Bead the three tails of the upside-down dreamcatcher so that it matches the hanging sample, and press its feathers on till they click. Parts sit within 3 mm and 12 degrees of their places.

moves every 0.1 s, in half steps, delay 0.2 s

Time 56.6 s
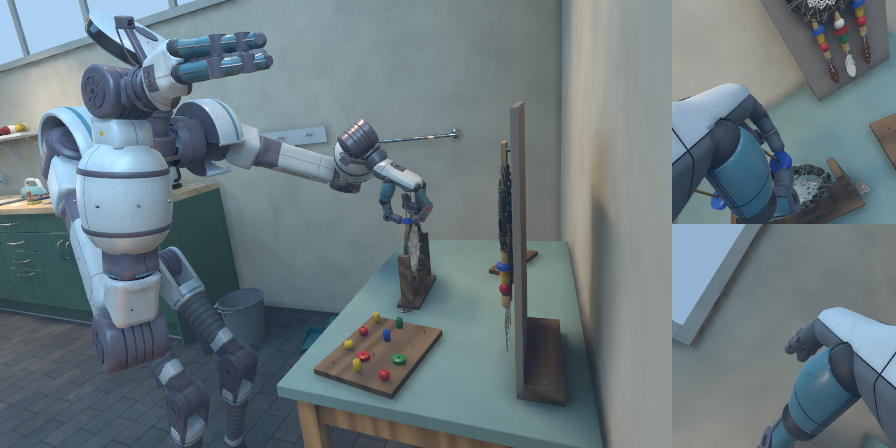C515 R475478398599497514514509401119t521486652i530630654m506630655e389589426 L536573502501600499410502543013t524466633i526420635m509444579e503555624

Lt500501500m500500507
Lm500500505
Lm500499504
hold
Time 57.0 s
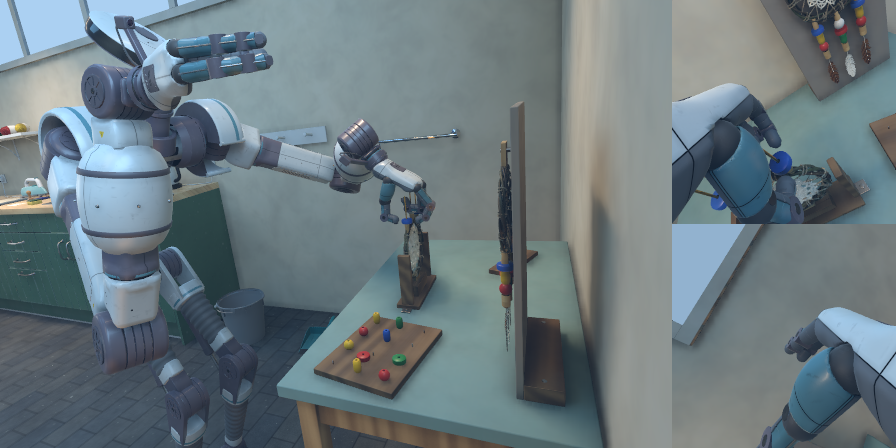C515 R475478398599497514514509401119t521486652i530630654m506630655e389589426 L536573502501600499410502543025t524474633i525411635m509446589e503555624

hold
hold
hold
hold
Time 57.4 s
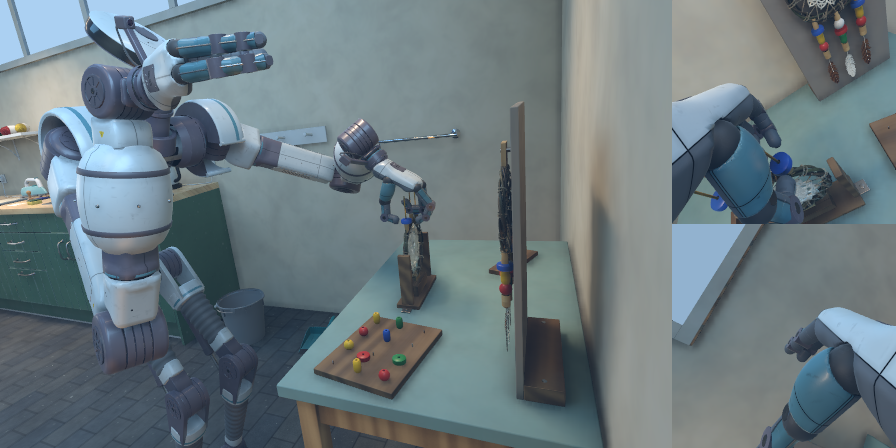C515 R475478398599497514514509401119t521486652i530630654m506630655e390589426 L536573502501600499410502543025t524473633i525411635m509445593e503555624

hold
L500484500
L500464500
L500434500
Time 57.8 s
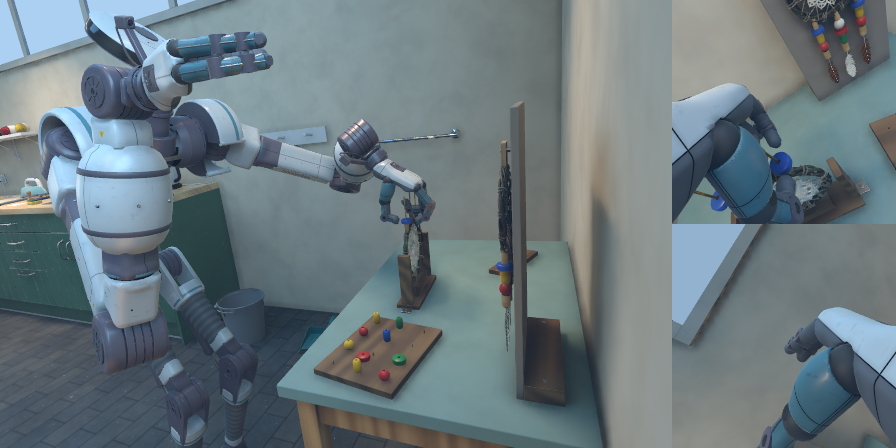C515 R475478398599497514514509401119t521486652i530630654m506630655e390589426 L536573502501600499410502543025t524473633i525411635m509445593e503555624

L497420495t500498500i500502500
L485440473e524482455
L471482450i500501500
L461526434i500501500
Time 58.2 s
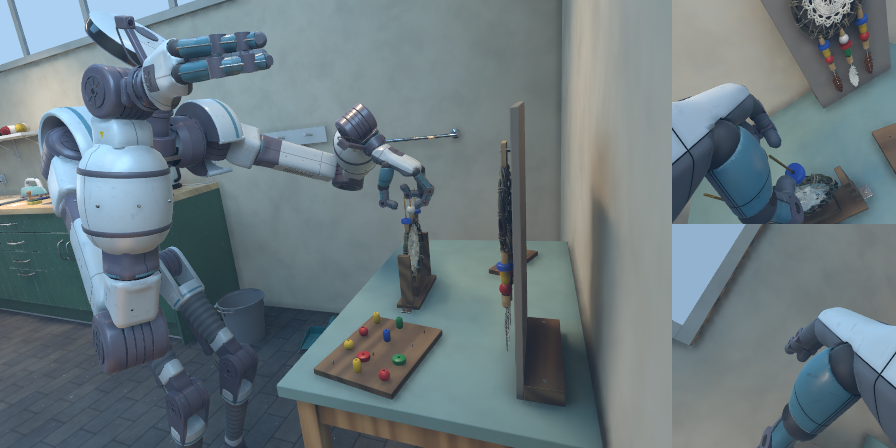C515 R475478398599497514514509401119t521486652i530630654m506630655e390589426 L536561502502600499410502543024t524473633i525411635m509445593e506552621

L459552428
L457566426
L457566426500500502500e494538434
L455564427i500499500e492536436
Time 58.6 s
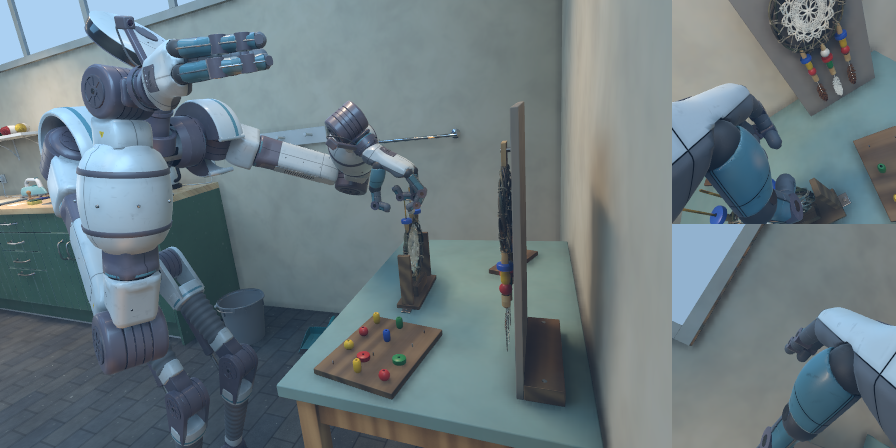C515 R475478398599497514514509401119t521486652i530630654m506630655e390589426 L529563490501600499410502543022t524471633i525413635m509445593e508556608

L457564426e488538435
L457566426e482540437
L457568428e480538437
L458568430e478538439
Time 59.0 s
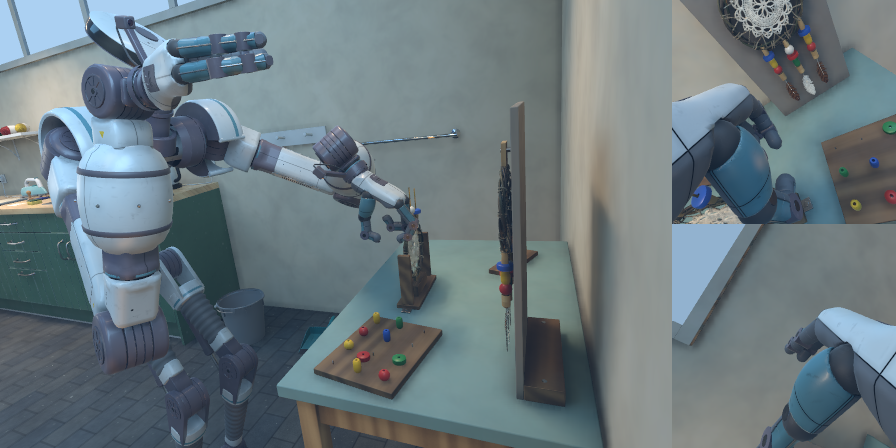C515 R475478398599497514514509401119t521486652i530630654m506630655e390589426 L520577474500600500410500543022t524471633i525412635m509445593e506564594

L458572430e477538440
L460570430e475534440
L460570430
L461568434500500500500
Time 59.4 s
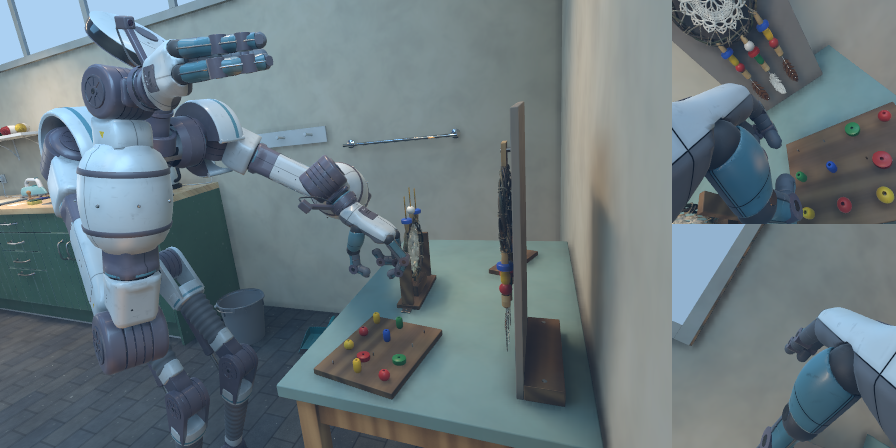C515 R475478398599497514514509401119t521486652i530630654m506630655e390589426 L511591459500600500410500543022t524471633i525412635m509445593e502572581

L464566439
L472552454
L482534469
L493514487
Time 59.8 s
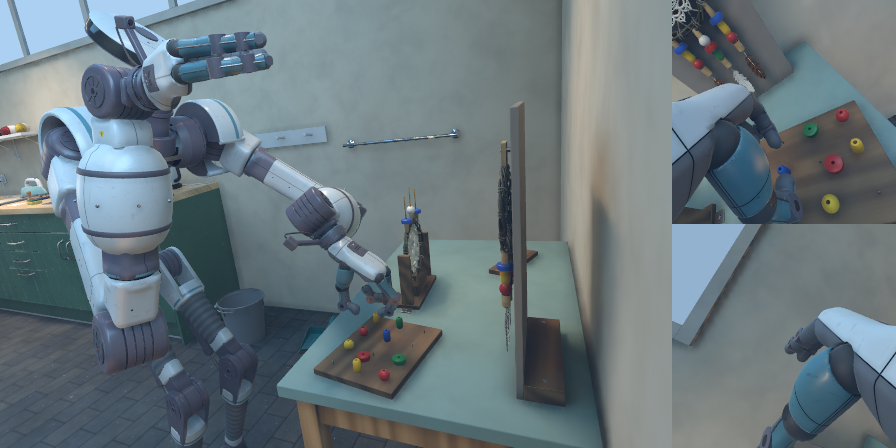C515 R475478398599497514514509401119t521486652i530630654m506630655e390589426 L503606445500600501410500543022t524471633i525412635m509445593e495579568

hold
L500500500
Le505494503
hold
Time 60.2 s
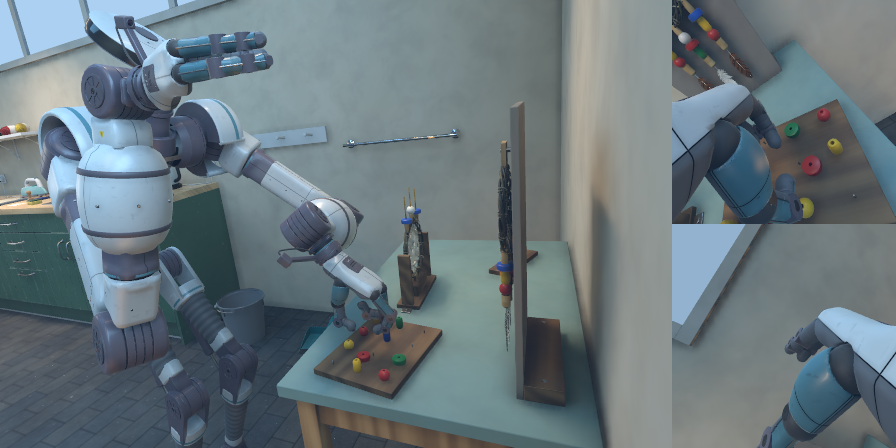C515 R475478398599497514514509401119t521486652i530630654m506630655e390589426 L500610441500600500410500543022t524471633i525412635m509445593e493581565

hold
L496514493
L494530483
L492544475
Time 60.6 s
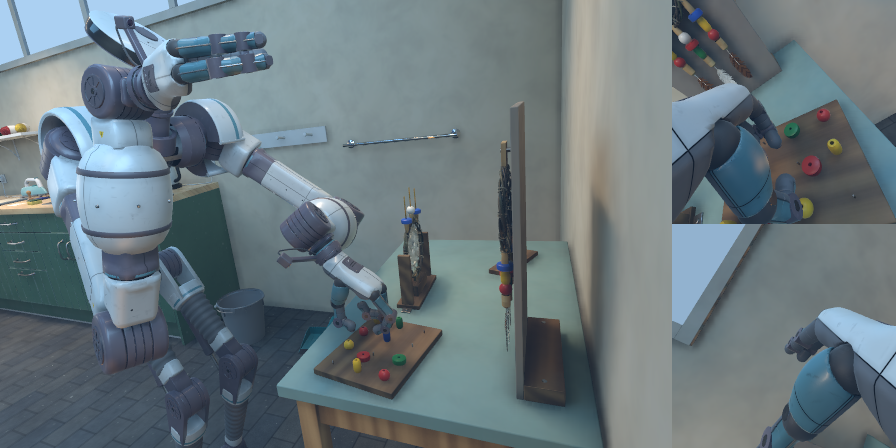C515 R475478398599497514514509401119t521486652i530630654m506630655e389589426 L500610441500600500410500543022t524471633i525412635m509445593e494580565

L494546475
L494542485
L496532493
L500518498
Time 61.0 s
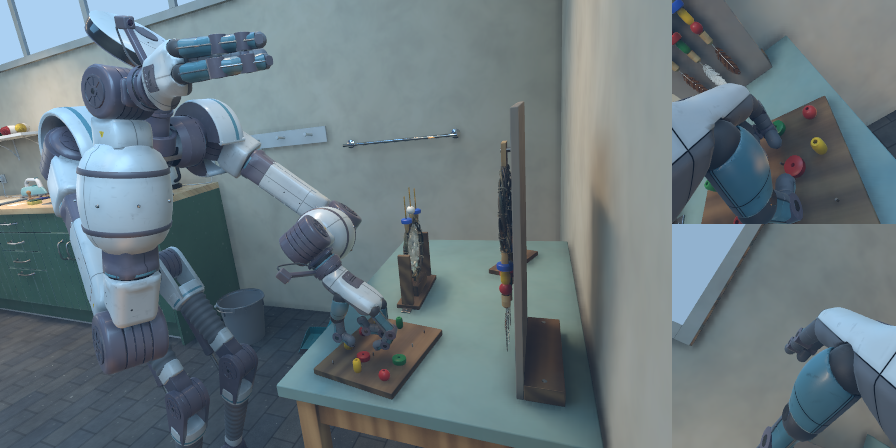C515 R475478398599497514514509401119t521486652i530630654m506630655e389589426 L499618437500600500410500543022t524471633i525412635m509445593e490583562

hold
hold
hold
hold
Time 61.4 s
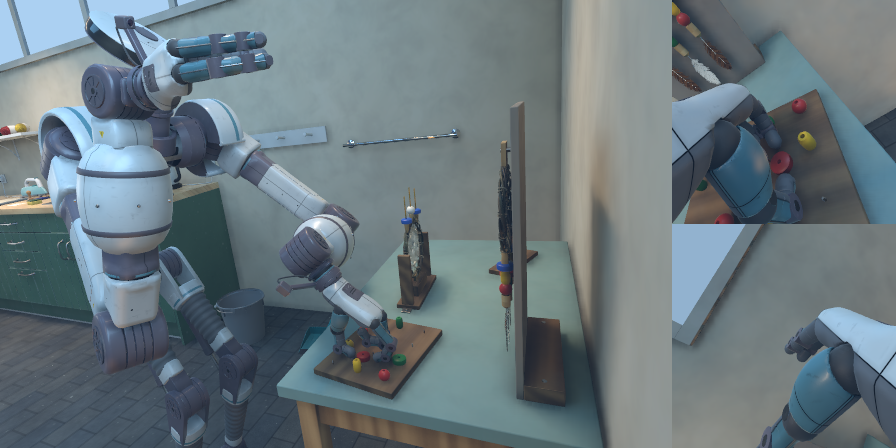C515 R475478398599497514514509401119t521486652i530630654m506630655e389589426 L498622436500600500410500543022t524471633i525412635m509445593e489585562

L500502500
L500504500
L500506500
Lt500496500i500503501
Lt500495500i500504501
hold
Li501505501
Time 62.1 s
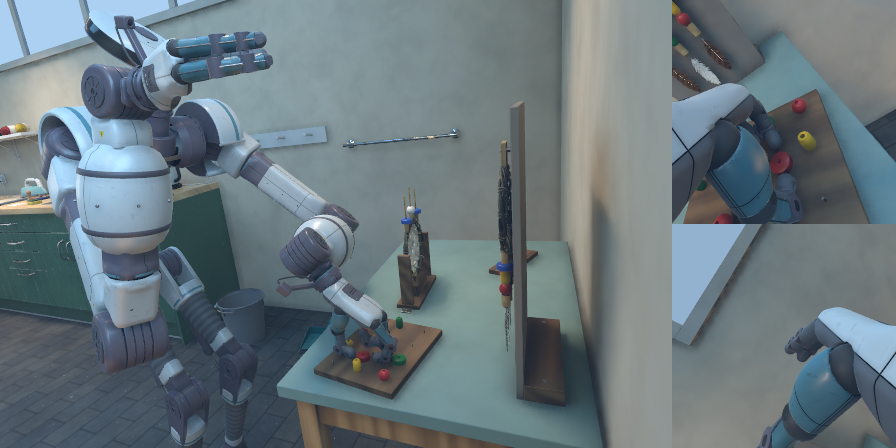C515 R475478398599497514514509401119t521486652i530630654m506630655e389589426 L498623436500600500410501543021t524471633i525413634m509445593e489585562

Li501504501
Lt500499500i501504501
Lt500498500i500505501
Lt500497500
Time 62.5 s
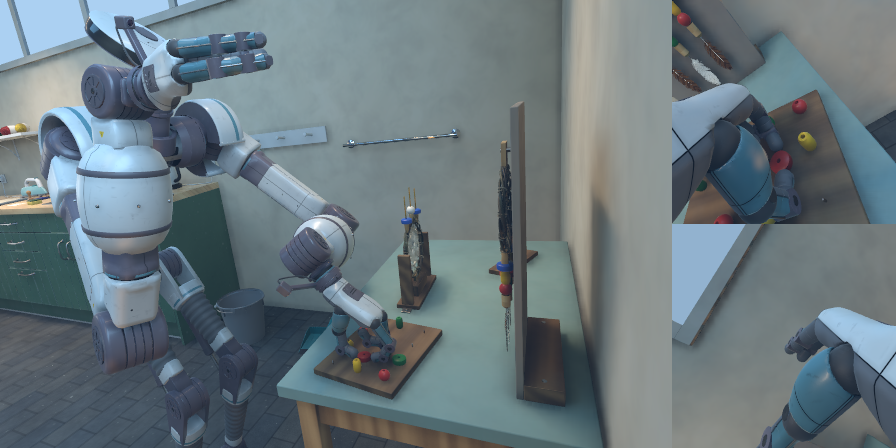C515 R475478398599497514514509401119t521486652i530630654m506630655e389589426 L499623436500600499410501543014t524466633i526418635m509445593e489585562

Li500505500
Lt500500499i500501499
Lt500498498i500503498m500500497
Lt501496498i501504498m500501496
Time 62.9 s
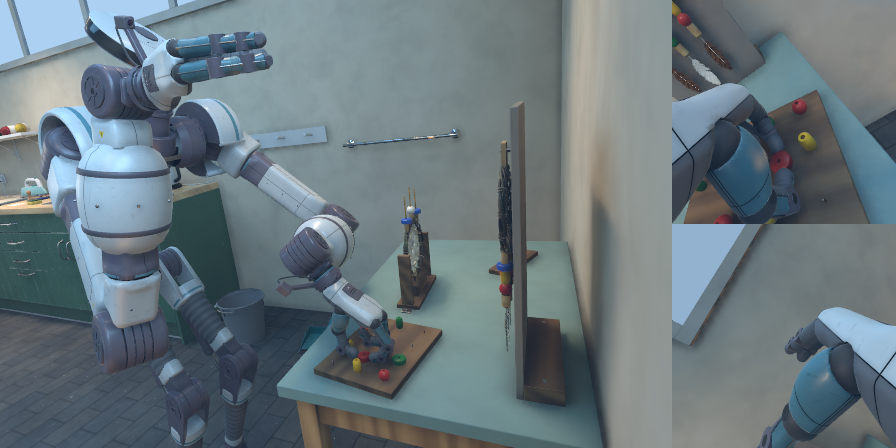C515 R475478398599497514514509401119t521486652i530630654m506630655e389589426 L499622436500600499410501543011t524464634i526422635m509445593e489585562

hold
Lt501495499i501505499m500500496
Lm500500496
Lt500495498m500500496
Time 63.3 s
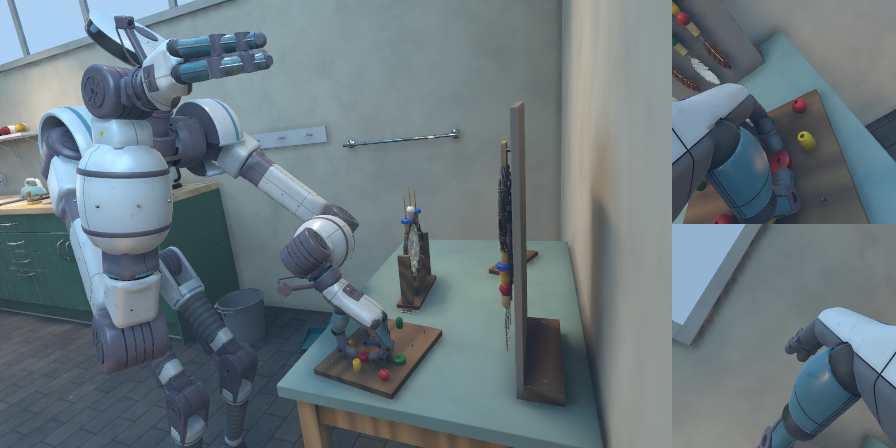C515 R475478398599497514514509401119t521486652i530630654m506630655e389589426 L498623436500600500410500543010t525464633i526422634m509446589e489585562

Lm500500496
L500494500
L500480500m500500496
L501462504
